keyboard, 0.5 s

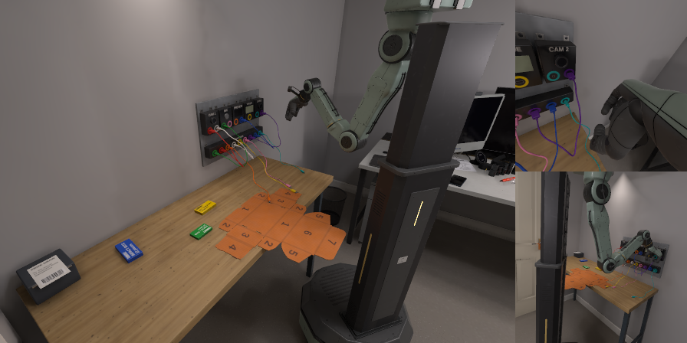R 167 396 1453, -38 93 0, 0 0 100, 13, tips 22 34 128, 23 79 130, 8 52 89, -14 48 80. Base. Camera 689, 0 45 89, 100 0 0

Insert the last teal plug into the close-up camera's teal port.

> d41 f88 s30 i1 q33 l3
